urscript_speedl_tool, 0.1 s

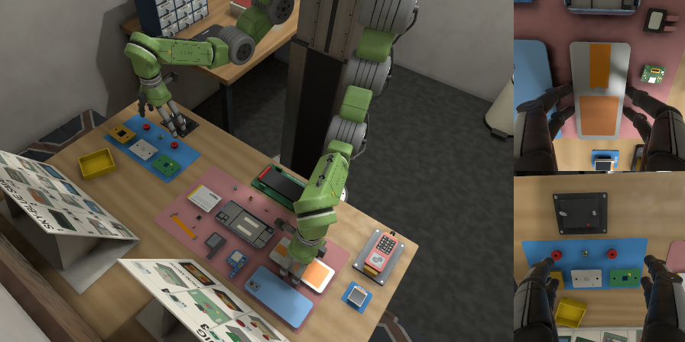R -289 783 817, 0 100 0, 79 0 -61, 126, tips 18 -74 147, 18 74 147, -18 74 147, -18 -74 147. L 129 874 384, 0 100 0, 61 0 79, 76, tips 18 45 147, 18 -47 147, -18 -47 147, -18 47 147. Base. Camera 889, 1 79 62, 100 -1 0

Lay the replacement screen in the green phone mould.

speedl(in_tool([0.000, 0.000, 0.000, 0.00, 0.00, 0.00]), a=5) # right
rq_move(0) # right
set_thumb([0.000, 0.000, 0.000]) # right
set_index([0.000, 0.000, 0.000]) # right
set_middle([0.000, 0.000, 0.000]) # right
set_ring([0.000, 0.000, 0.000]) # right
speedl(in_tool([0.002, 0.000, -0.003, 0.00, 0.00, 0.00]), a=5) # left
rq_move(139) # left
set_thumb([0.000, -0.019, 0.000]) # left
set_index([0.000, 0.012, 0.000]) # left
set_middle([0.000, 0.010, 0.000]) # left
set_ring([0.000, -0.014, 0.000]) # left
set_base([0.000, 0.000, 0.00])
